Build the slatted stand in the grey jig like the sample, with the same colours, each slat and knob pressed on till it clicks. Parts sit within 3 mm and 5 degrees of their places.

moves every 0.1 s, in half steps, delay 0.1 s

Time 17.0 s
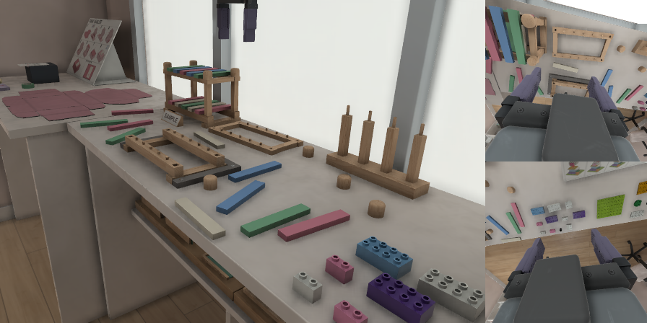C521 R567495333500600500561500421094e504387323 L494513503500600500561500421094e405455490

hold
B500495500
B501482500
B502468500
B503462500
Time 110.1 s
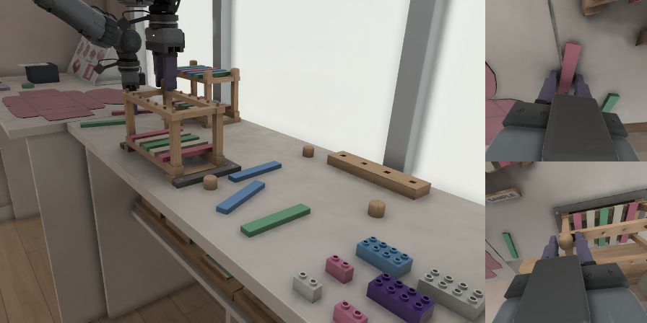C521 R454539483500600500561500421032e456476396 L412573554500600500531500405021e376478483

hold
R500496500 L501496497
R500474500 L502474495
R504450498 L506452489
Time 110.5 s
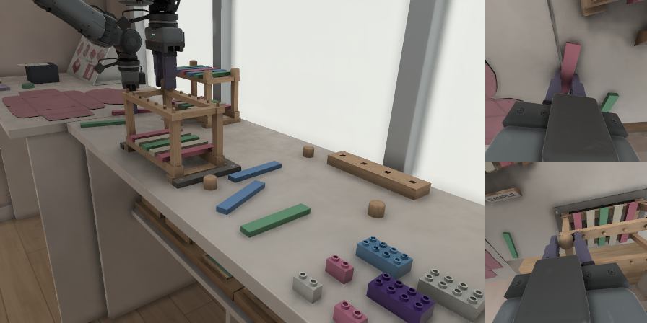C521 R453537483500600500561500421032e458476396 L412571553500600500531500405021e376478481

R520436485 L519438466500496500500
R537442468500500500512 L530434440500492500500
R557476449 L537440422500492500500
R570512439 L538446418498492501500
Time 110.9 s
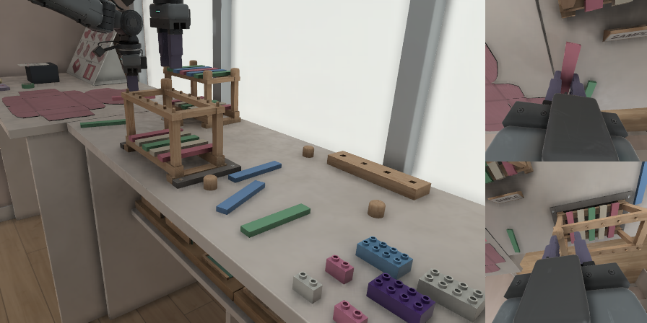C521 R461526476500600500561500421032e468477390 L418557542500600500535500406021e375478467

R575530435 L540450417498492501500
R575532435 L541450416500492500500
R575530435 L539450415500492500500
R575530435 L540450417498492501500
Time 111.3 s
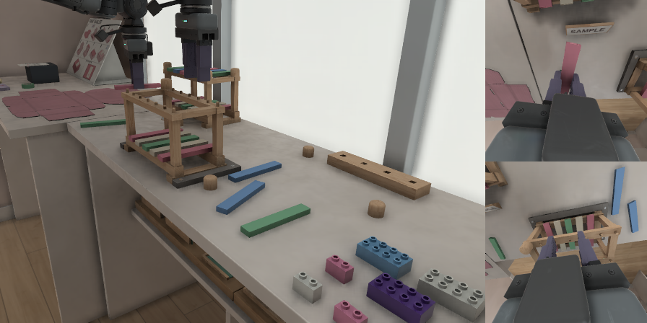C521 R478533462499600500561500421044e467479376 L427545524500600500541500409021e369476456

R575532435 L540450419498492501500
R576530437 L540452419500490500500
R573530436 L541456416500490500500
R573530436 L543462414499492498500
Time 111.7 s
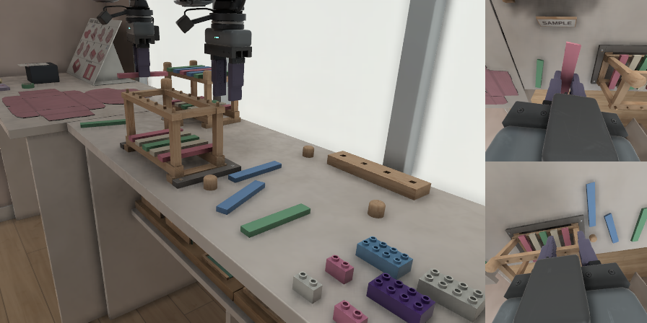C521 R497540446499600500561501421044e459479368 L437534503500600501548501412021e360473456

R576530437 L545472410497492499500
R578530436 L547482408498492501500
R576530437 L547490408500492500500
R575530435 L547498408499492498500
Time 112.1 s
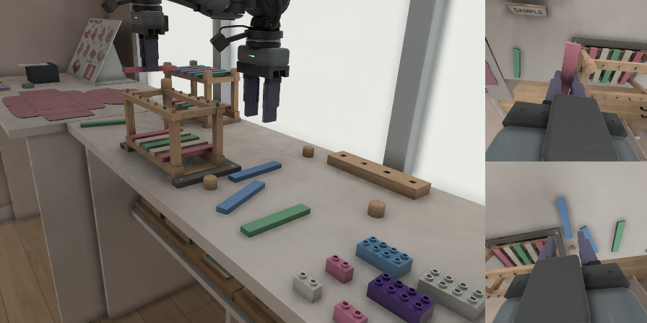C521 R511546433499600500561501421044e452478369 L446530485500600501553501415021e357474467

R574530433 L546502406497492499500
R575530435 L548500405498492501500
R578530436 L548500407500492500500
R578528436 L544502413499492498500
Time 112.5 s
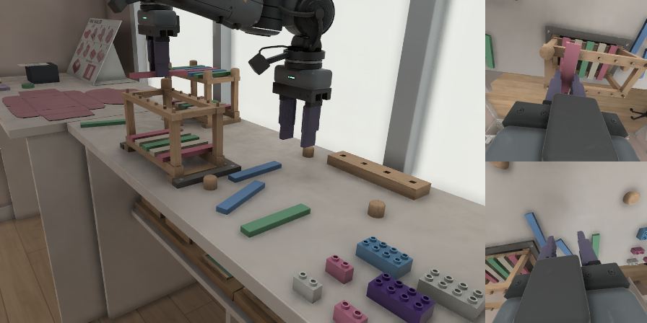C521 R528553419499600500561501421044e452479376 L455530464500600501558501419021e366477476

R575528435 L534516434
R573530436 L521528461498498501500
R573530436 L508528484500498500500
R574528437 L505520496
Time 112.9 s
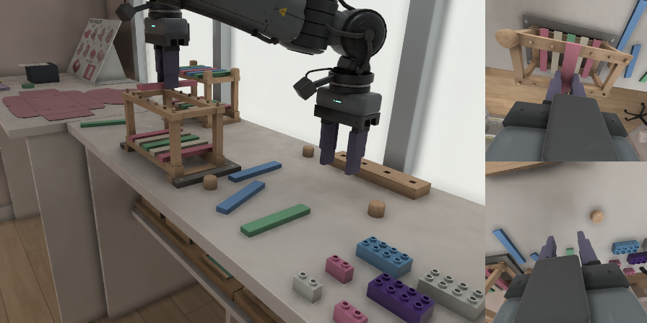C521 R545560404499600500561501421044e462479380 L460535454500600500561500421021e373478477

R559522450 L501512502
R543516463
R521514478
R506512493e507500508 L500500500
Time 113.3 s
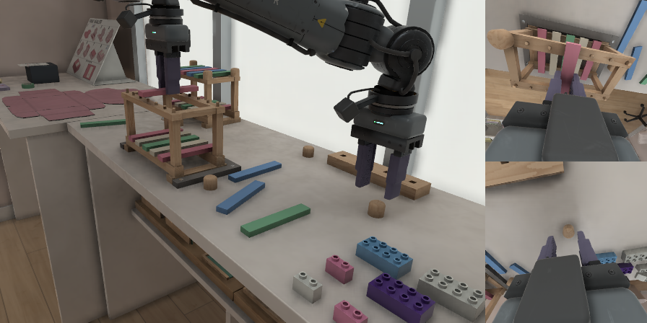C521 R554564395500600500561501421044e471478381 L461536454500600500561500421021e373478477

hold
L500500500
hold
hold
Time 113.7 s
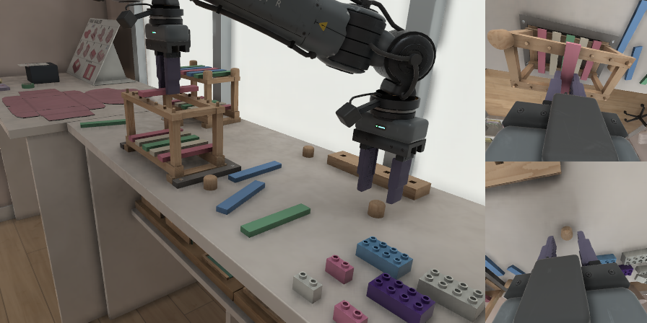C521 R554565396500600500561500421044e471478382 L461536454500600500561500421021e373478477

L500504500
L500506500
L500508500
L500510500
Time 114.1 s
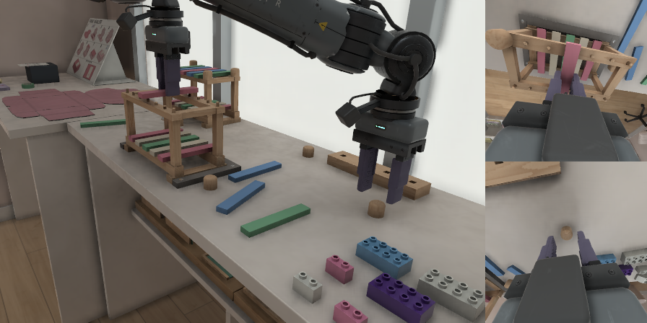C521 R554565396500600500561500421044e471478382 L460538454500600500561500421021e373478477

L500512500
L500512500
L500512500
L498516501
